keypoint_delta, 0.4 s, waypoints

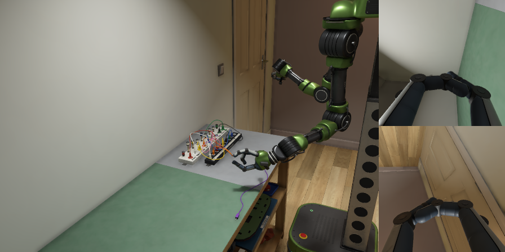R 609 560 2145, -14 52 84, -96 -28 1, 0, tips 0 -18 146, 12 -22 97, -12 20 146. L 164 650 1145, -99 -10 6, -11 99 -9, 0, tips 0 17 146, 12 21 97, -12 -20 147. Base. Camera 1624, -3 39 92, 100 7 0

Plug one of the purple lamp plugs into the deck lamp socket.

R500500500505501500496499500t500500500i500501499m500501500 L504503487504504444504505434t500500500i500500501m500500500 B500500500
